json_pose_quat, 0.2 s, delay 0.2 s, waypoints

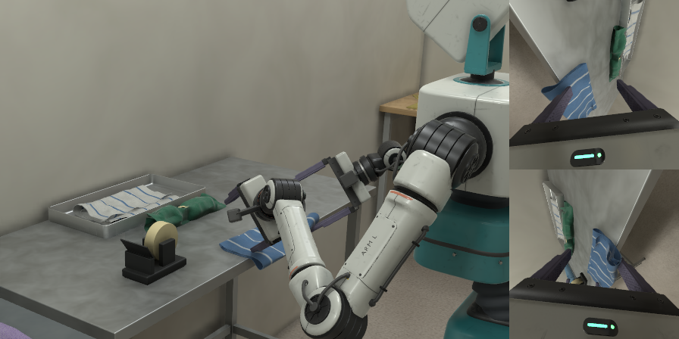R 502 -107 873, 69 50 -53, -61 0 -79, 110. L 527 89 885, 68 -51 -53, 61 0 79, 109. Base. Camera -306 1331 1446, 52 -80 -28, -83 -55 3
{"right": {"position": [0.502, -0.107, 0.873], "rotation": [0.465, -0.693, 0.534, -0.136], "gripper": 0.110}, "left": {"position": [0.527, 0.089, 0.885], "rotation": [0.465, 0.696, 0.531, 0.134], "gripper": 0.109}, "base": [0.000, 0.000, 0.000]}

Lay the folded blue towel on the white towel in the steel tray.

{"right": {"position": [0.499, -0.108, 0.870], "rotation": [0.463, -0.694, 0.535, -0.134], "gripper": 0.101}, "left": {"position": [0.527, 0.090, 0.885], "rotation": [0.463, 0.697, 0.532, 0.129], "gripper": 0.110}, "base": [0.001, 0.000, 0.000]}
